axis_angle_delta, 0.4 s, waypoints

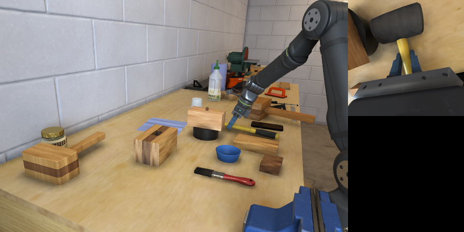R 449 -430 924, 41 0 -91, 0 -100 0, 23. Camera 232 673 1318, 40 -86 -31, -90 -43 3

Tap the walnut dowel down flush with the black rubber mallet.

position: 0.0 0.0 2.3; rotation: -0.24 0.96 -0.14 0.5; gripper: 0.0
